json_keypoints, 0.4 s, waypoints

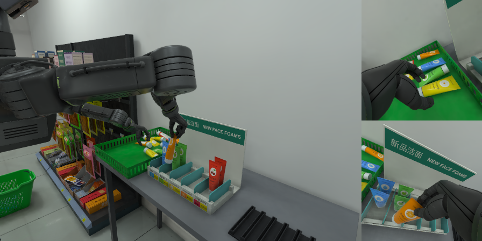R 535 -177 237, -10 22 -97, 93 -32 -17, 3, tips 13 31 105, 19 47 105, 5 46 106, -9 35 47, -18 35 43. L 574 102 115, 18 -20 -96, -96 -23 -14, 44, tips 13 -11 104, 20 -67 105, 5 -67 106, -8 -34 55, -18 -33 50. Base. Camera -7 -740 535, 69 67 -28, 70 -71 1
{"right": {"points": [546.8, -202.7, 353.9, 524.2, -173.1, 239.3, 545.6, -180.5, 235.4], "thumb": [12.9, 30.6, 105.0], "index": [19.4, 46.7, 105.2], "middle": [5.3, 45.7, 105.6], "ring": [-8.6, 35.1, 47.2], "little": [-18.1, 34.9, 42.6]}, "left": {"points": [552.1, 126.2, 230.8, 543.4, 95.0, 110.9, 605.1, 109.7, 119.7], "thumb": [12.8, -10.6, 104.1], "index": [20.1, -67.2, 105.4], "middle": [5.2, -67.4, 105.6], "ring": [-8.0, -33.8, 55.0], "little": [-18.2, -33.0, 49.6]}, "base": [0.0, 0.0, 0.000]}

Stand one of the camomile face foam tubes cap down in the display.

{"right": {"points": [564.2, -281.0, 350.8, 557.3, -279.2, 230.6, 577.4, -279.7, 231.1], "thumb": [14.7, 47.5, 98.9], "index": [18.2, 39.8, 102.5], "middle": [4.5, 36.1, 100.8], "ring": [-8.8, 35.2, 47.1], "little": [-17.8, 34.9, 42.4]}, "left": {"points": [626.4, 106.4, 204.3, 593.2, 119.2, 85.3, 657.3, 125.0, 85.4], "thumb": [12.3, -9.9, 104.1], "index": [20.0, -67.9, 104.8], "middle": [5.2, -68.1, 104.9], "ring": [-8.0, -33.8, 55.1], "little": [-18.1, -33.0, 49.4]}}
